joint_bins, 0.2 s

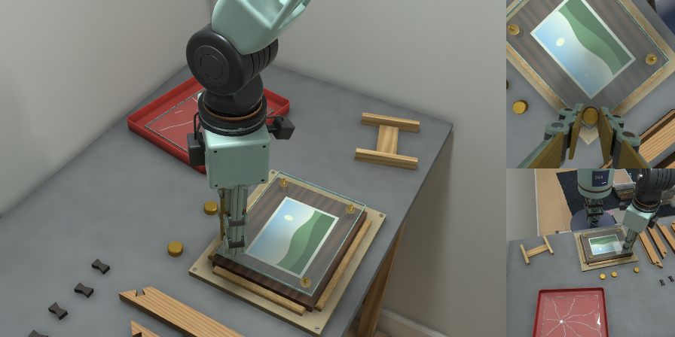R joints 3 45 106 0 29 -44, 785 -41 77, 0 0 -100, -65 76 0, 24. Torso joints 168. Camera 456 507 808, 35 -65 -68, -87 -49 2

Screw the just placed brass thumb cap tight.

128 128 128 127 129 193 1 128
